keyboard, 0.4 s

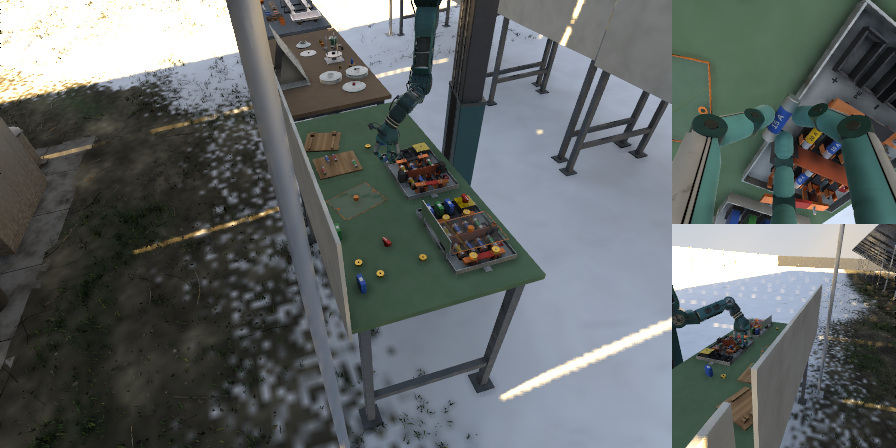R 130 953 1376, -1 100 0, 96 1 26, 19, tips 0 -19 153, 15 9 152, -15 9 152. Base. Camera 1890, -6 69 72, 100 9 0

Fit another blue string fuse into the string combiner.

> d104 f2 s43 x3
